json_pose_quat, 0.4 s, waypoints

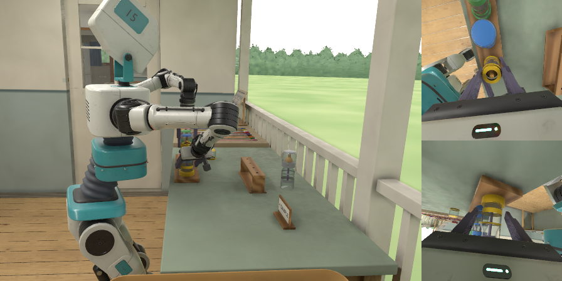R 339 28 66, 1 82 -58, -100 2 0, 78. L 339 30 156, 0 0 -100, 93 -36 0, 56. Base. Camera -151 -1328 493, 40 89 -21, 92 -40 2
{"right": {"position": [0.339, 0.028, 0.066], "rotation": [0.327, -0.621, 0.635, 0.323], "gripper": 0.078}, "left": {"position": [0.339, 0.030, 0.156], "rotation": [0.001, -0.823, -0.568, 0.001], "gripper": 0.056}, "base": [0.000, 0.000, 0.000]}

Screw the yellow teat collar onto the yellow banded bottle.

{"left": {"position": [0.339, 0.030, 0.136], "rotation": [0.001, -0.832, -0.554, 0.001], "gripper": 0.047}}
